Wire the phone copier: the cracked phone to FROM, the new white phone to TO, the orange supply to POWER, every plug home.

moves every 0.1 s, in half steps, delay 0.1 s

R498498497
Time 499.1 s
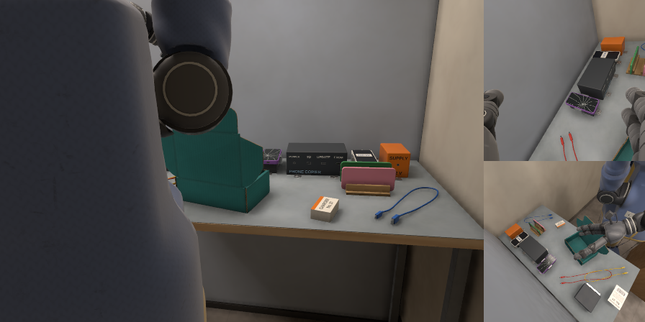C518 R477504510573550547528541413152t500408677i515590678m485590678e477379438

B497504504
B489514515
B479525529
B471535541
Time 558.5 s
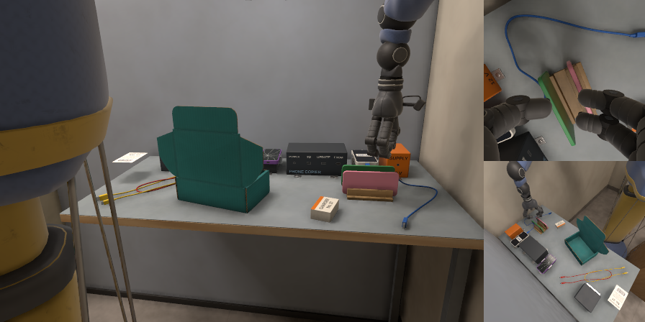C518 R596568463501600501445501416028t500474658i515525660m485525660e588430366

R494498436498428501500e495472461
R494500436501428502500e493472462
R495496435501428502500e492466467
R495496435500428500500e491466470
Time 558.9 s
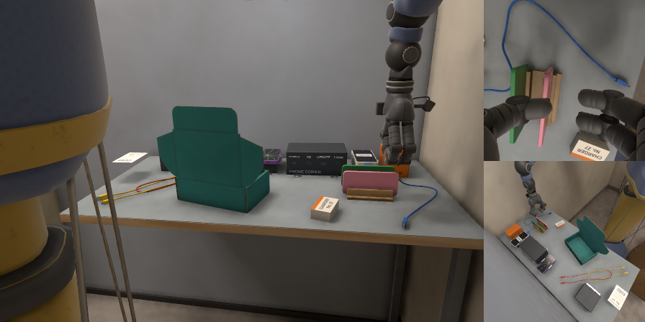C518 R595568449500600500497500400028t500474658i515525660m485525660e586422356

R495498438500426500500e491468470
R495498438500426500500e491466473
R494500436500426500500e490466476
R494506436500428500500e490470480
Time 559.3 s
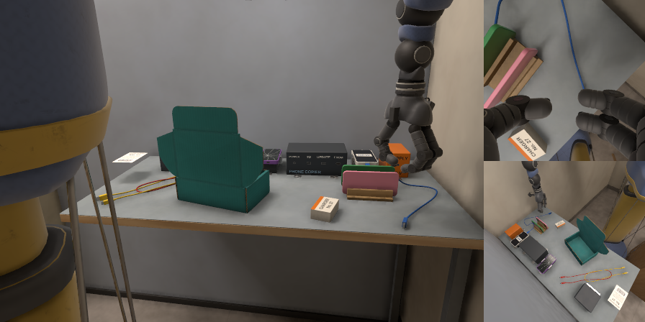C518 R594568435500600500550500414028t500474658i515525660m485525660e584414349

R494526440501434502500e495482491
R496558451501442502500e504508514
R498574466500460500500e511526529
R497570488500482500500e514536534
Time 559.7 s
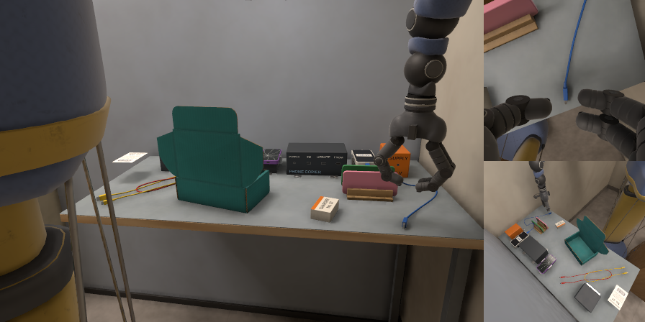C518 R594579424500600500581500442028t500474658i515525660m485525660e584413349

R497552499e512532530
R497538499e509528527
R495522499e507522519
Re504514510
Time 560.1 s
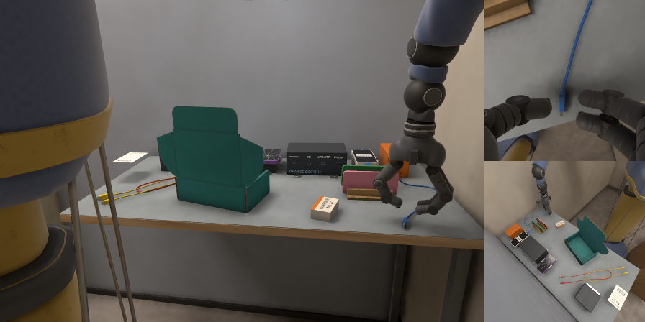C518 R594589424499600500582501443028t500474658i515525660m485525660e585418353

hold
R498498501
hold
hold
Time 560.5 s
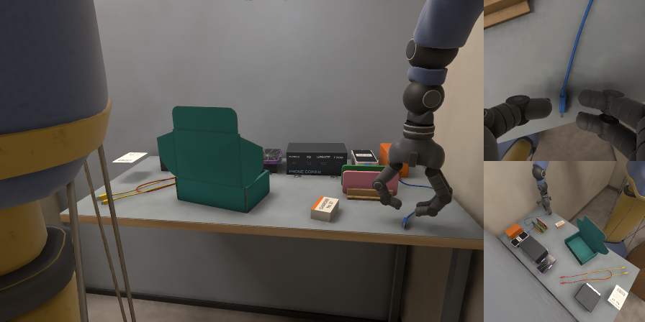C518 R594589424500600500582501443028t500474658i515525660m485525660e585418353

hold
R498496504
R497496507
R498498504
hold
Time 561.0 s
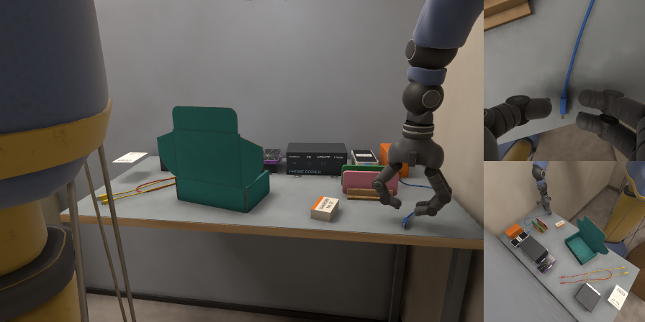C518 R594589424500600500582501443028t500474658i515525660m485525660e585418353

hold
R497498502499502498500m500499500
R492502502495508491500t500505500i500495500m500495500
R489508505490514483500
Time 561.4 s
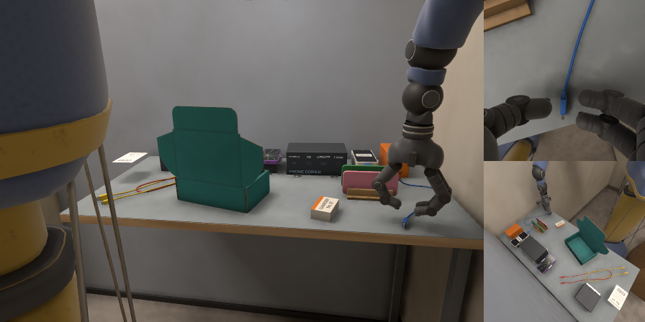C518 R594589425500600500582500442028t500474658i515525660m485525660e585419354

R485512507487516480500m500495500
R486514508487516480500t500503500i500496500m500496500
R491514505492510486500t500500499i500499499m500499499
R495512503t500505497i500494498m500495498e505518527
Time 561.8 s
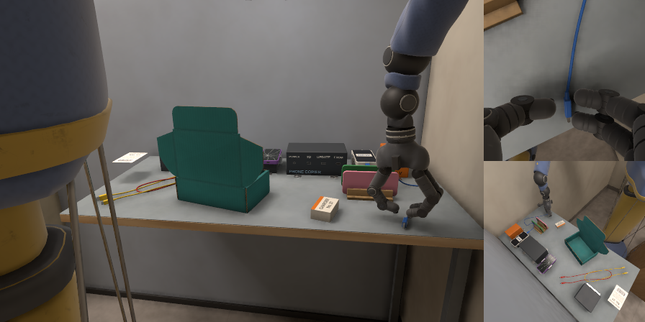C518 R592592425513599492574485434018t500479659i515520660m485519660e587421364

R497508499t500500499i500499500m500499500e503516512
R498504497t500505498i500496499m500495499
R501500495t500498502i500501501m500501501
R506498494t500499502m500502502
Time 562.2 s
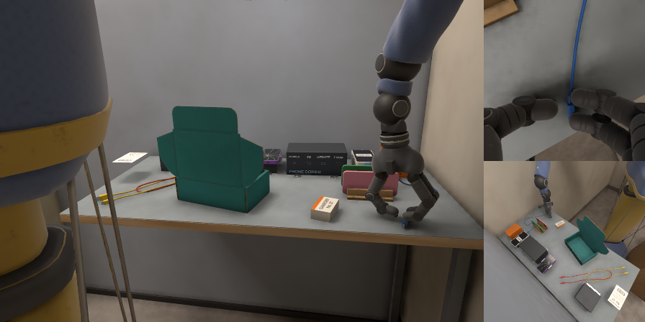C518 R592594426515598490573483433012t500481657i515516659m485516658e588423367

R506498494i500502501m500504502
R506500494m500504503
R506502494m500504503
R506506494m500504503
